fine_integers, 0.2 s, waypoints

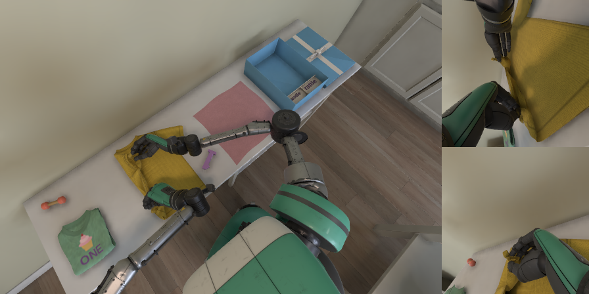R 667 -70 54, 33 90 -29, 94 -34 1, 8, tips 15 36 124, 21 59 125, 4 60 125, -12 59 122, -27 60 109. L 494 20 36, 18 64 -74, -96 26 0, 0, tips 17 -49 121, 17 -60 127, 4 -52 123, -12 -49 122, -28 -51 109. Base. Camera 286 -67 759, 19 -28 -94, -82 -57 1
66676,-6969,5351,-17053,-12035,-12727,813,1545,3633,12362,2119,5920,12475,389,5972,12477,-1237,5924,12193,-2750,6002,10928,49402,2028,3618,-15145,19824,5763,0,1737,-4915,12089,1734,-6008,12688,396,-5182,12349,-1212,-4906,12169,-2762,-5090,10937,0,0,0

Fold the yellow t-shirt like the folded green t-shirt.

66213,-8194,5313,-17082,-11986,-12713,1930,1487,2763,12459,2113,6502,12537,388,6451,12531,-1237,6482,12193,-2763,6682,10929,49399,2026,3619,-15146,19819,5767,0,1965,-7082,10872,1963,-3641,11764,419,-4663,12092,-1212,-4899,12169,-2764,-5084,10937,3,-2,2
